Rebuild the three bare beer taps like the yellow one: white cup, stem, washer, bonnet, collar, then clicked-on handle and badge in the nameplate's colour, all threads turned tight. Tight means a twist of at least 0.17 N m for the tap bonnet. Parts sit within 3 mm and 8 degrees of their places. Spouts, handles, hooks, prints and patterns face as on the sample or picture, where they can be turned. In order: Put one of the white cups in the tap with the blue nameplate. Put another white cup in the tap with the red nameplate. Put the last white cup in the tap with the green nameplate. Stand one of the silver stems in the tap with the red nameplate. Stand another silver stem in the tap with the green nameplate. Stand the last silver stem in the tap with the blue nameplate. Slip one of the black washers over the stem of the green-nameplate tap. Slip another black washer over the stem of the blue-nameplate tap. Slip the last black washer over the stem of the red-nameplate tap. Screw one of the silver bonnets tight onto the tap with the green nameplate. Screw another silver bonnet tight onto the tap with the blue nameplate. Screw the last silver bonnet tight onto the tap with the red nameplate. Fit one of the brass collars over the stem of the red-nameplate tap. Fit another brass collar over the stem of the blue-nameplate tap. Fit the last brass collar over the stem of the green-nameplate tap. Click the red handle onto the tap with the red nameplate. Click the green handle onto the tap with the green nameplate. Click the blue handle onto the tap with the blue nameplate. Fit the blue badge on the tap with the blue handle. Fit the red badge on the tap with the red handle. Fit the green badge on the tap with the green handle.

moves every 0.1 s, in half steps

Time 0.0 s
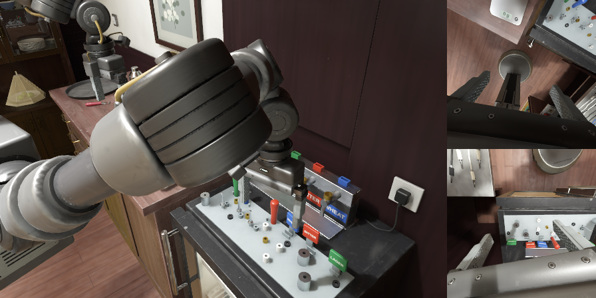C532 R518612367500600500423500564110e493530312 L424583443500600500577500436110e356500453

hold
R500496500 L500496500
R500484500e500484500 L500484500e500484500
R500468500e500468500 L500468500e500468500
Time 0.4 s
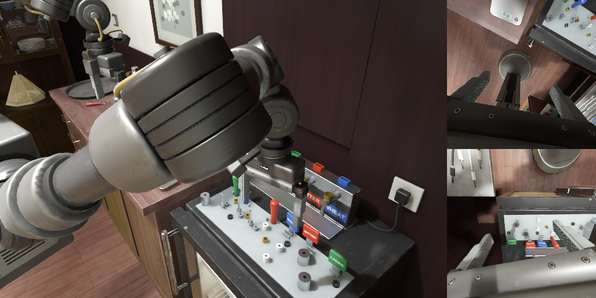C532 R518610368500600500423500564110e492529312 L424580443500600500577500436110e356499453

R498454499e500456500 L498454499e498456499
R498444499e496450500 L497446501e497454497
R498448499e497452501 L497448501e497454497
R500458500e500458500 L498458499e500458500
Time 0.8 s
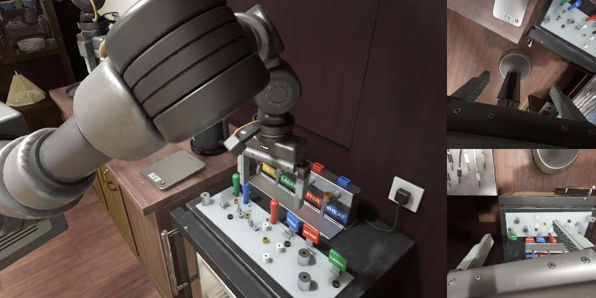C532 R518599367500600500423500564110e492519312 L424570443500600500577500436110e355489453

R499458502e500458500 L500458500e500458500
R499458502e500458500 L502460501e500458500
R500458500e500458500 L500458500e500458500
R500458500e500458500 L498458499e500458500
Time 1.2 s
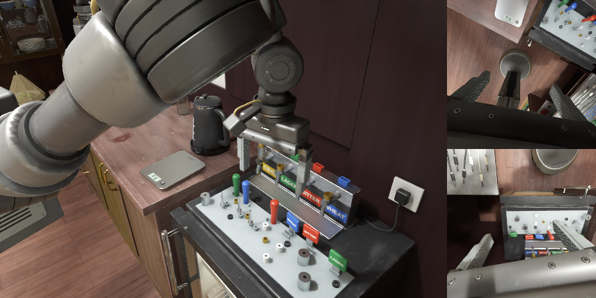C532 R518590367500600500423500564110e492510312 L424561443500600500577500436110e355480453

R498460499e500460500 L498458499e500458500
R498464499e503462499 L500464500e503460503
R500476500e506470500 L499476502e506466507
hold
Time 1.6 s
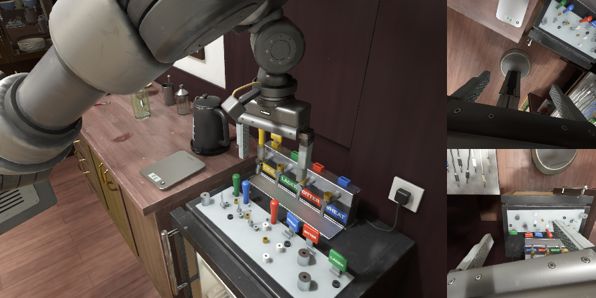C532 R518584367500600500423500564110e493502312 L424554443500600500577500436110e356472453

hold
hold
hold
R498496499
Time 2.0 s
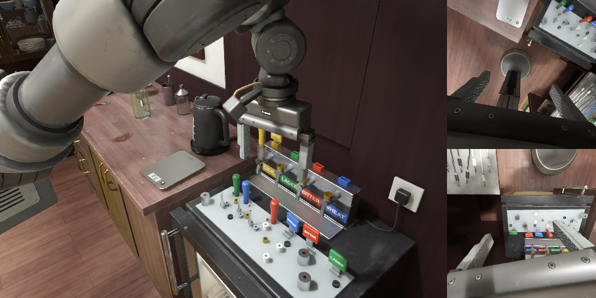C532 R518584367500600500423500564110e493502312 L424555444500600500577500436110e356472453

L498498499 B500500499
B500500492
B500500480
R501500498 B500500467
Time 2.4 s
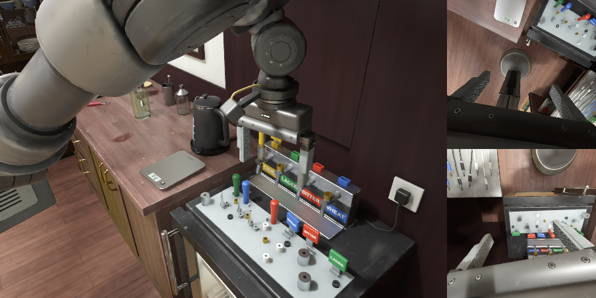C532 R517584362500600500426500567110e491502309 L426555442500600500574500433110e358472454

L502500494 B500500456
R500500494 B500500446
R500500494 L502498494 B500500437
B500500430
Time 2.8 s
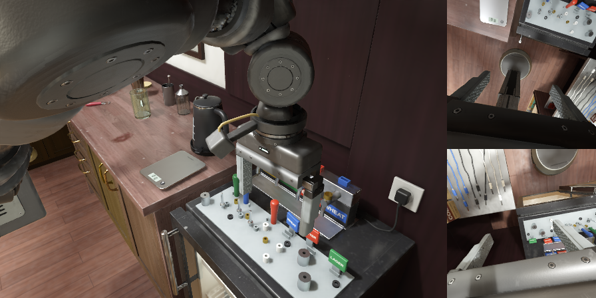C532 R514584335500600500438500578110e480502289 L438555429500600500562500422110e371472453

B500500425
R498498500 B500500422
B500500421
B500500422
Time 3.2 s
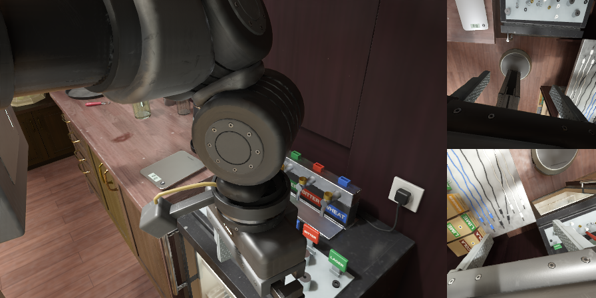C532 R501584300500600500458500591110e458502264 L449555409500600500543500410110e389472448

B500500426
L498500500 B500500431
B500500439
B500500447
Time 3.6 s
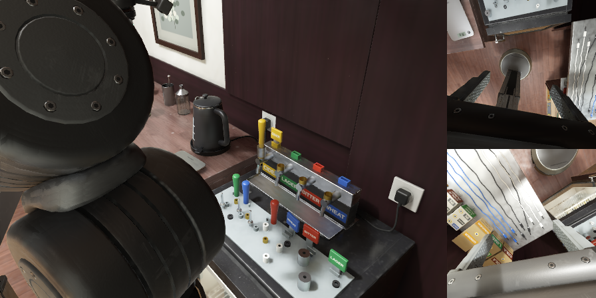C532 R484584273500600500477500597110e433502245 L454555390500600500524500403110e404472440

B500500458
R501500504 B500500469
R502500506 L499500504 B500500480
B501500492
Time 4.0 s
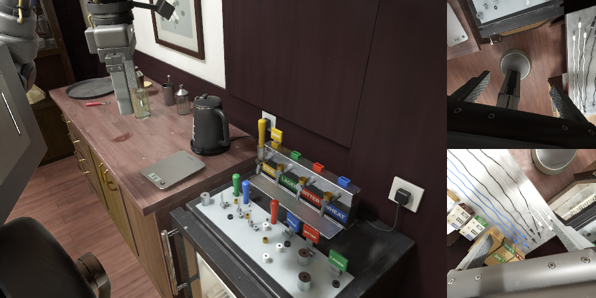C532 R476584263500600500485500599110e421502239 L455555382500600500516500401110e411472435

R502498506 L502500506 B510500499
L502500506 B525500501
B540500501
B550500501
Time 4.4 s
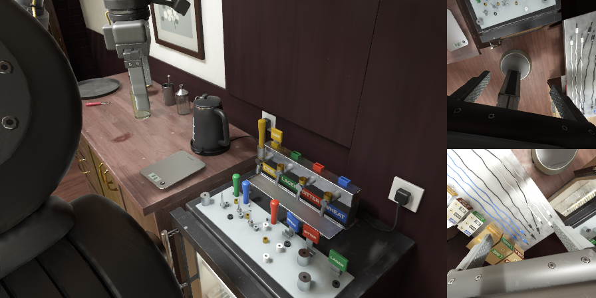C532 R486583266501600500485500599110e430502240 L465554385501600500516500401110e420472437

B555500500
B554500500
B547500500
B534500500
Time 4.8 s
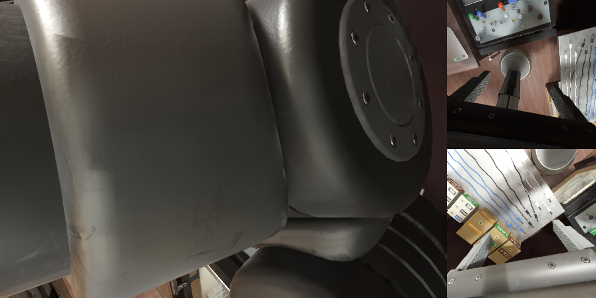C532 R512585270499600500484500599110e452502244 L491555389499600500516500401110e443472440

B518500500
B505500503
B499500510
B499500521
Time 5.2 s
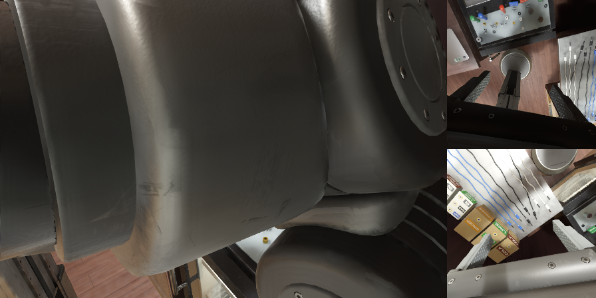C532 R513584272500600500483500598110e458502245 L490554390500600500518500402110e446472442

B500500533
R510502505 B500500544
R511502507 B500500552
L502500508 B500500560
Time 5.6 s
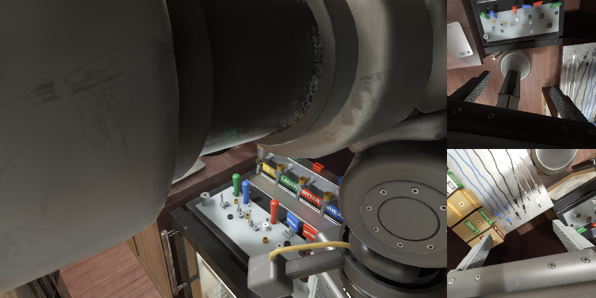C532 R528584289500600500470500595110e473502254 L489555403500600500531500405110e438472447

R497496503 B500500566
R494496503 B500500572
B500500576
B500500579
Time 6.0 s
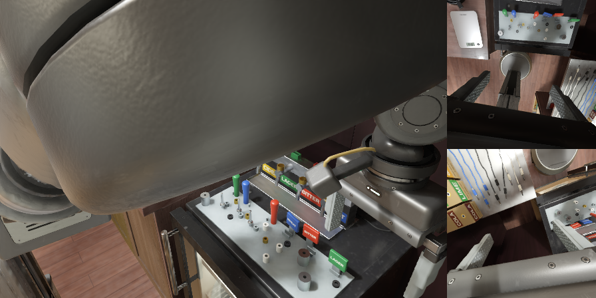C532 R543584320500600500450500586110e498502274 L480554423500600500551500414110e422472455

B500500580
B500500581
B500500579
B500500576
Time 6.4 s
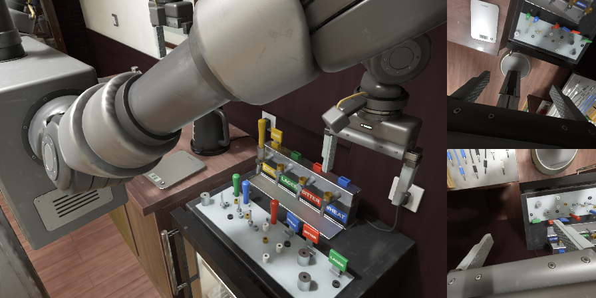C532 R553584357500600500431500572110e519502301 L467555442500600500569500428110e403472459

B500500572
B500500566
R501500498 B500500557
B500500549
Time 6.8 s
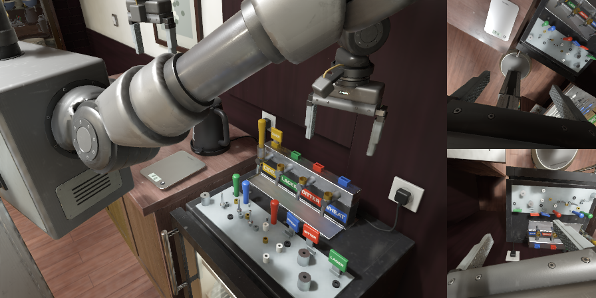C532 R553584387500600500418500558110e532502327 L453555455500600500582500442110e386472459

L502500496 B500500541
R500500496 B500500531
B500500519
B500500509
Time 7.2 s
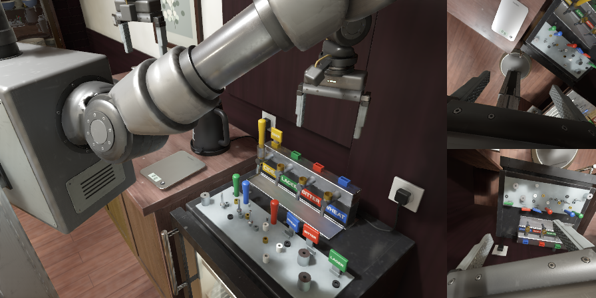C532 R552584399500600500414500551110e536502340 L447555459500600500586500449110e379472458

R500500496 L502500497
hold
hold
hold
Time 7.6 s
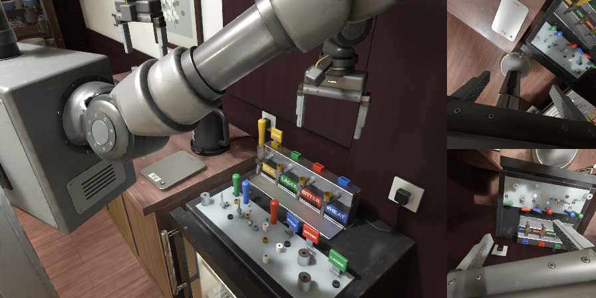C532 R552584399500600500414500551110e536502340 L447555458500600500586500449110e378472457

hold
R492512518500484500460e499492518 L493500505
R487528534500466500460e501490538 L486500508
R485540547500440500460e505494551 L475500516
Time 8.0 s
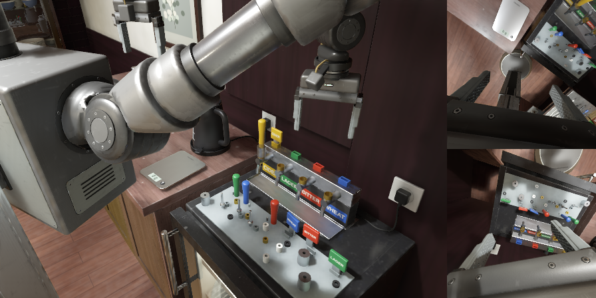C532 R551588403500600500407500536096e536501344 L445555459500600500586500449110e377471458

R483542553500420500460e507500555 L466500522
R483540553500408500460e506502557 L454500527
R482536547500406500460 L445500531
R484532544501406498473 L439500534
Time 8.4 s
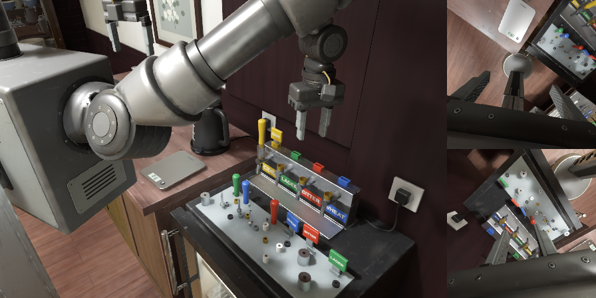C532 R548596414500600499404500472038e537501356 L436555465500600500586500449110e369471461

R484532539503406499500 L435498536
R485532538502406501500 L430498538
R487530539500406500500e505510547 L428500541e435506532
R488530541500406500500e515526541 L427500543e435512541
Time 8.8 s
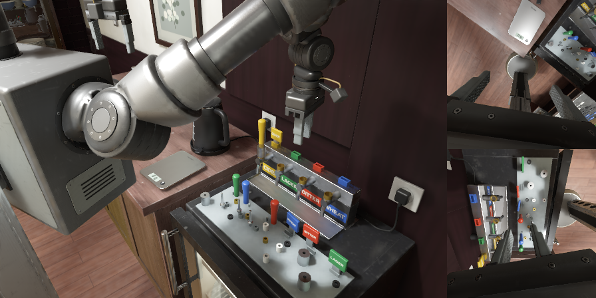C532 R544603422500600500444500417033e538501366 L421555473501600500586499449110e356471466

R488532541500408500500e515528539 L430500545e438518540
R488532537500412500500e509522540 L435502541e443508515
R488530537500416500500e508524539 L441502535e455478453
R487532539502414501500e505522544 L445500528e479452393
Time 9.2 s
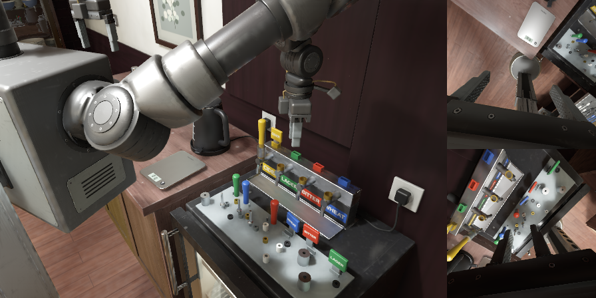C532 R542610431500600499504499400033e540507375 L408555482500600499586499449110e344471468

R486536540502410501500e500522553 L458496517e496458399
R489528531503434499500e500518539 Le502480448
R495514516501470498500e503512515 L496500502
Re502504501
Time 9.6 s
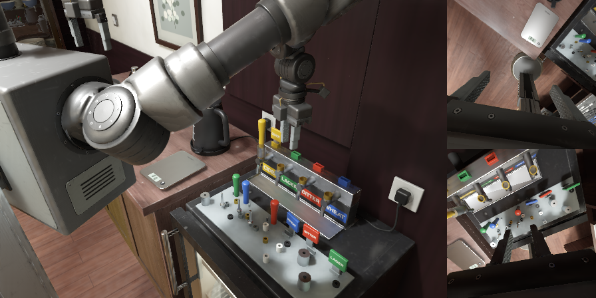C532 R540614435501600500541500409033e540510383 L404555483500600500586500449110e343465454

hold
hold
hold
L500498496
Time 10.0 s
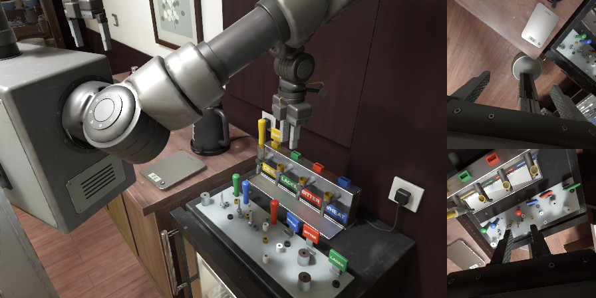C532 R540614436501600500541500409033e540511383 L404555484500600500586500449110e343466455

R500498496 L500498496
R499498497 L499498497
hold
hold
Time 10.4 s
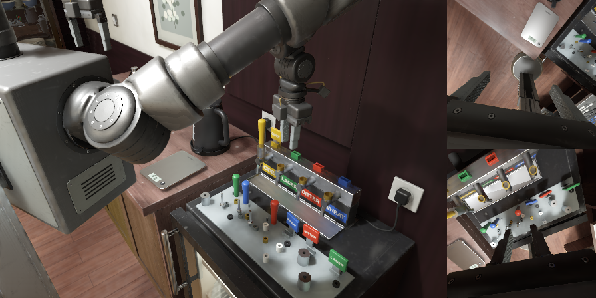C532 R540614435501600500541500409033e540510382 L404555483500600500586500449110e343465454

hold
R505498496
R510494490500502500500
R518490485501504498500
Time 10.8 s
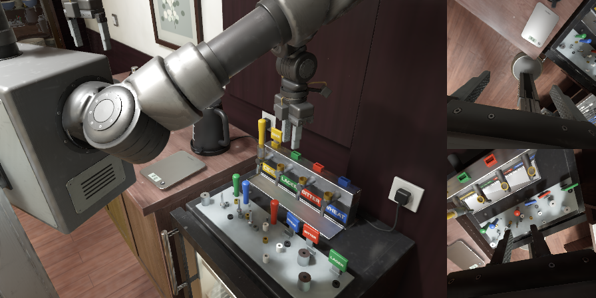C532 R541613434501600500540500408033e541510381 L404555483500600500586500449110e343465454

R525488477500504496500
R530484469500504496500e498486471
R534482462500506496500e499482462
R538480455500508496500e499484453
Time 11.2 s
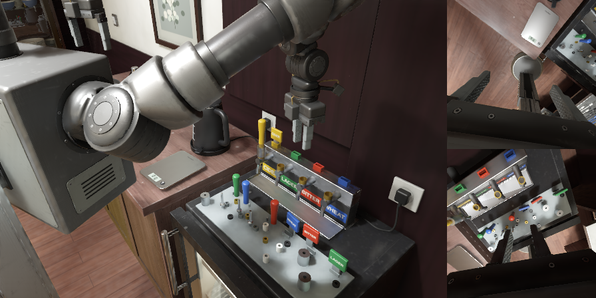C532 R548610427504600500536499407033e541508375 L404555483500600500586500449110e343465454

R542478448500510496500e499486449
R544478440502512497500e498486439
R545480434503512495500e498488432
R540484426502510497500e498494427
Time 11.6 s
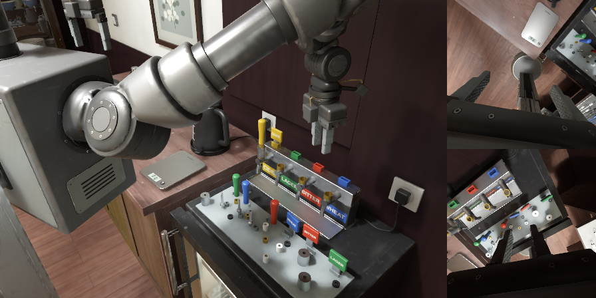C532 R557606414507600502528500404033e541505362 L404555483500600500586500449110e343465454

R536486422501512498500e497498425
R531490419503512499500e496502419
R524498419503512502500e495508416
R516506419504512505500e495516416
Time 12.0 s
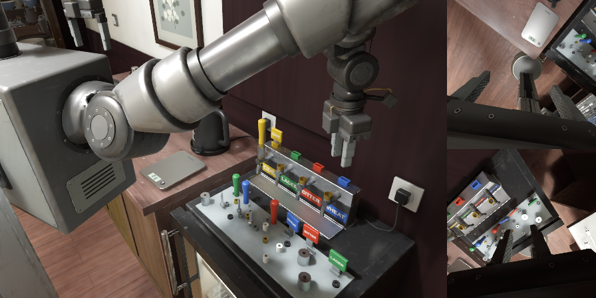C532 R563604397506600504520502402033e540506345 L404555483500600500586500449110e343465454

R509514420504512505500e494526418
R503522423504512505500e494534418
R494532430505512507500e495542421 L500500500
R487540439506512510500e496548426
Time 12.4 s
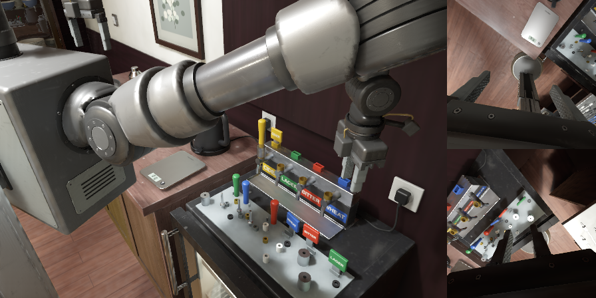C532 R563610382502600508511508401033e539513327 L404555483500600500586500449110e343466454

R482548448507512511500e498556432
R476552461507512511500e500564440
R469556473506510513500e503568451
R465560484506506513500e504572461
